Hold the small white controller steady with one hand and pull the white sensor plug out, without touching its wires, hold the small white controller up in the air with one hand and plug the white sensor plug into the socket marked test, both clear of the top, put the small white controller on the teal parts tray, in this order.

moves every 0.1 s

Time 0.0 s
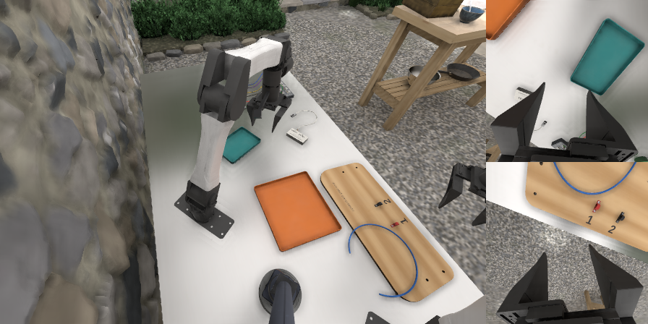C553 R643631306498600498417499556075 L520633388500600498417501556075

L500500500500500500494
L502500500500498501500
L505501501501496501485
L509503502503492502500
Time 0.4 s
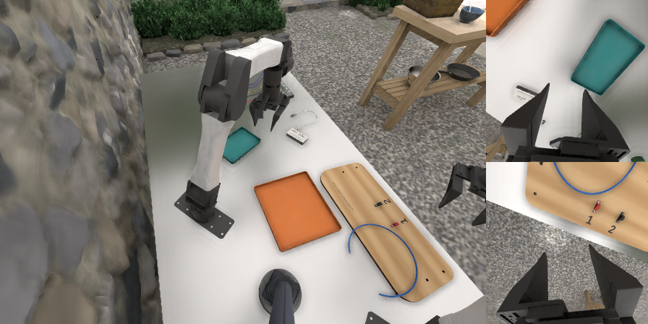C553 R643631306498600498417499556075 L521633389499600500415500553060

L515505502504487504500
L519506502505484505500
L522506503506482505500
L522506502507481505500
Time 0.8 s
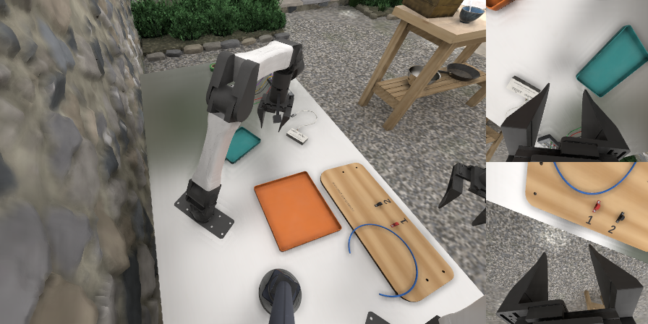C553 R643631306498600498417499556075 L528635389492600506406491532060

L523506503507481504497
L522506502508481503500
L522506503508481503500
L521506502508482503500
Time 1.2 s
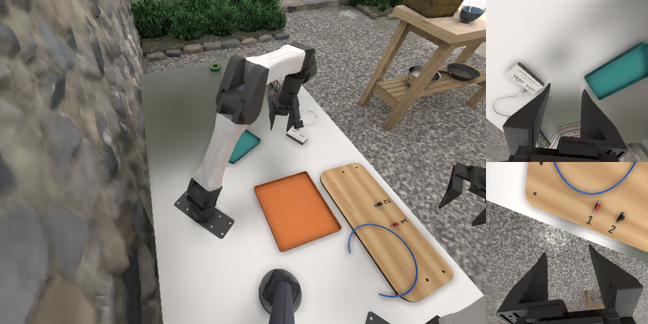C553 R643631306498600498417499556075 L536637390486598512401485509057

L523507503509482502500
L522506502510482501500
L522506502510482501500
L521506502510482500500
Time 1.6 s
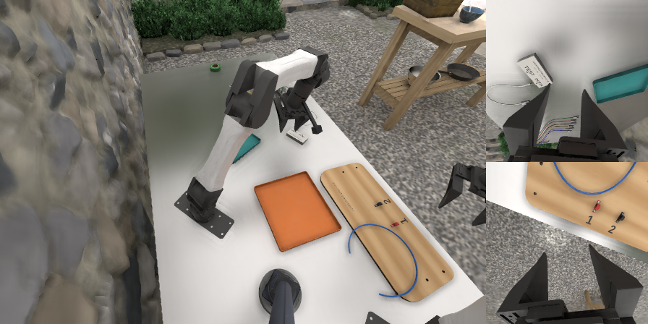C553 R643631306498600498417499556075 L546639391480596522403485479057

L521507502511482499500
L521507502511483499500
L522506503511483498500
L523506503512483497500
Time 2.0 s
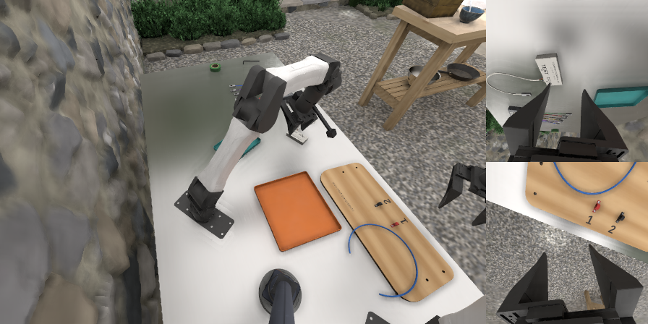C553 R643631306498600498417499556075 L554641392476592531411493455057

L522506503512484497500
L521506502512485497500
L520506502511485496500
L516505501509488496500
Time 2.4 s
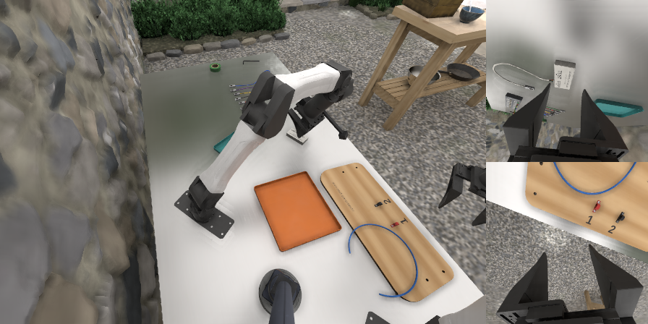C553 R643631306498600498417499556075 L562643393474588540423505437057

L513504502507491497500
L508503501505495498500
hold
hold
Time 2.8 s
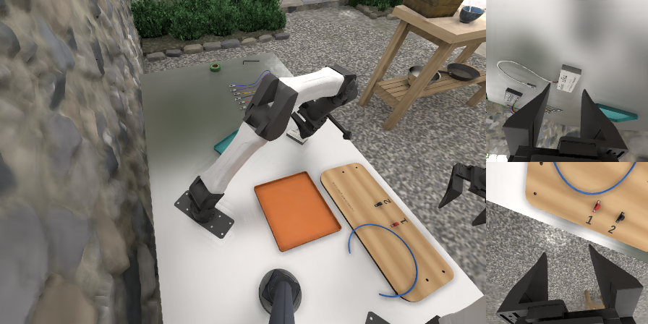C553 R643631306498600498417499556075 L565644393473586543427511433057

hold
hold
L502510499500500505500
L503520498500500508500
L502525500500500507500
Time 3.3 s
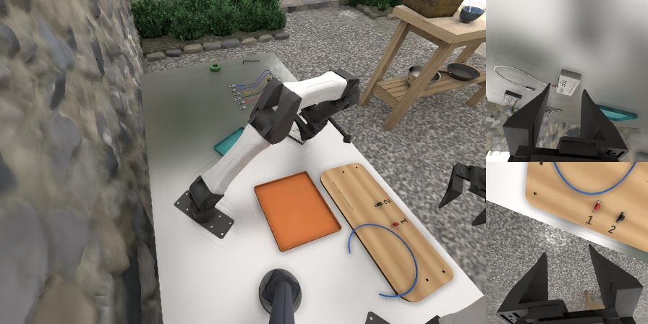C553 R643631306498600498417499556075 L565648393468585543426506433057

L498522502
L498513502501500501500
hold
hold
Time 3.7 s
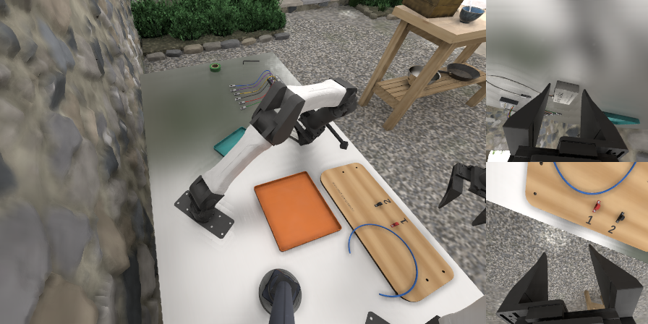C553 R643631306498600498417499556075 L565653393466584543426505433057

hold
hold
L501500499500500501497
L502502497499500502493
L503504498498500502500
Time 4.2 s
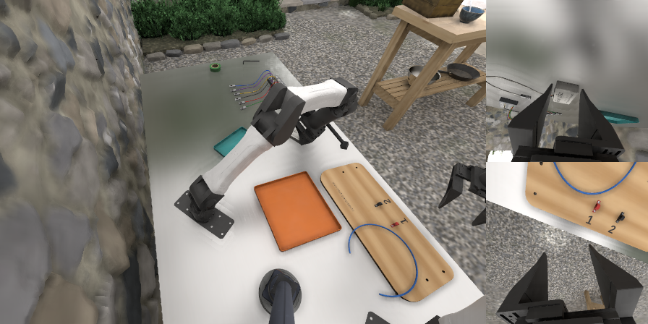C553 R643631306498600498417499556075 L565653392465584542426503433050

L503506497498500503500
L502506496
L501504497499500502460
L500502498499500501460
